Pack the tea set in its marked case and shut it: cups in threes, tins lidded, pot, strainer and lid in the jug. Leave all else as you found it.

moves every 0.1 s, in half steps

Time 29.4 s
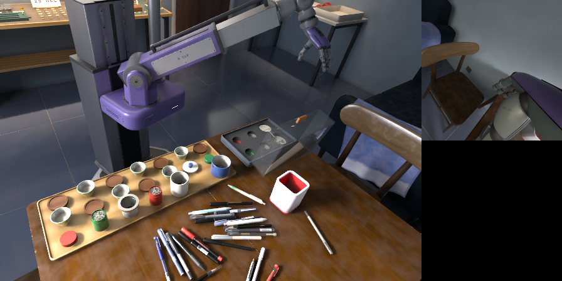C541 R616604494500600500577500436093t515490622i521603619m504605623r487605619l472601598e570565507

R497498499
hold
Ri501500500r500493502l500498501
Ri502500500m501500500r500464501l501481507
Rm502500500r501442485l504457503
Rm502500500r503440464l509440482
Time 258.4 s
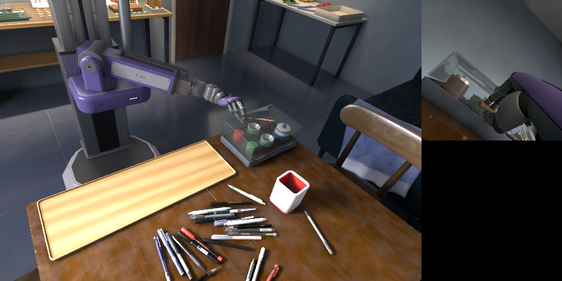C541 R554664473548552430530415458006t515537622i523558622m506558623r492528564l483531556e493656518

R502512495
hold
hold
R504502494t500506498i500498500m500496499r500500499
R503496492t500499500i500499500m500499500r500500499l499500500
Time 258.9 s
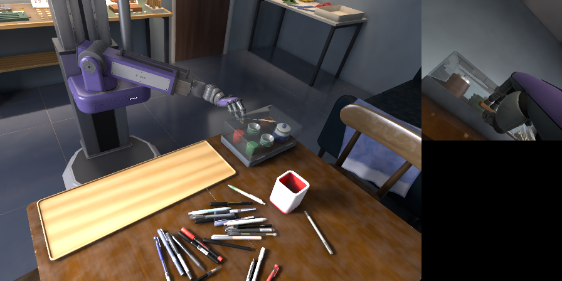C541 R554665473548552430530415457007t515537622i523559622m506558623r492528564l483531556e494656518

Ri500501500m500501500r499500500l500500499
Rt500501499m500503500r499500500l501500500
R500500496502500499500t500501499i500502500r501500500l501500500
Rt500500499i500502500m500502500r501500500
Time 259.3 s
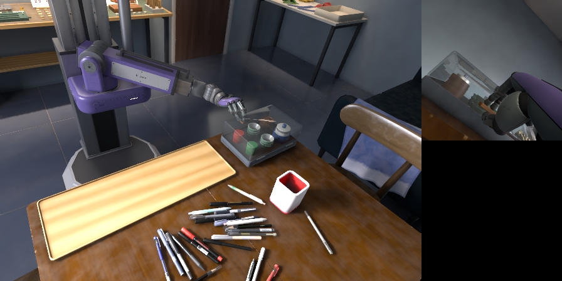C541 R554665472548553430530415457011t515534622i523560622m506560623r492528564l483531556e494656518

Rt500496499i500506500m500506500r500500501l500500502
Rt500495500i500507501m500507500r499500505l500500505
Ri501508500m500507500r499502509l499501511
R498498501t500498500i501508500r499501506l500500507
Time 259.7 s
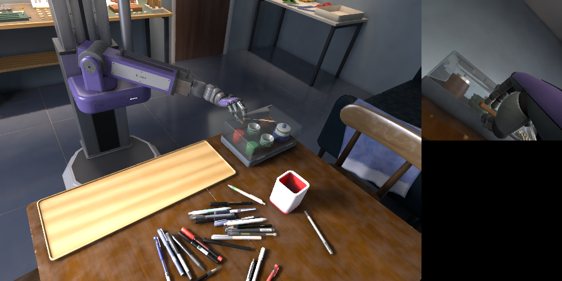C541 R554665472548553430530415456018t515530622i523562622m506564622r492529570l483531561e494656518

R490496512t500496500i501512500m500509500r500501503
R481492525t500495500i501513500m500510500r500501503l500500505
R474482533506500504500i500505501m500504500r500501503
R474468533513500509500i500498500m500499500r500501503
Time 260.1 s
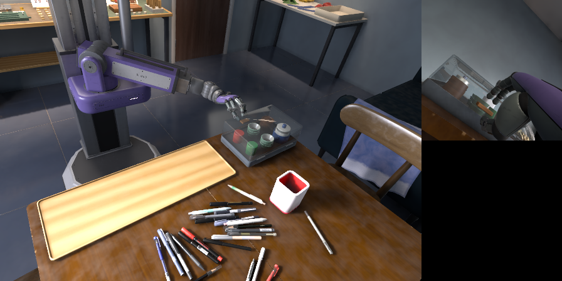C541 R551663477548555431531416455034t514526622i524575622m506574622r492530575l482531567e490654521

R482440522525500519500i500495500m500497500r500501502l500501502
R491418509537500526500i500496500
R496408502544500530500l500501501
R499408498545500532500l500501502
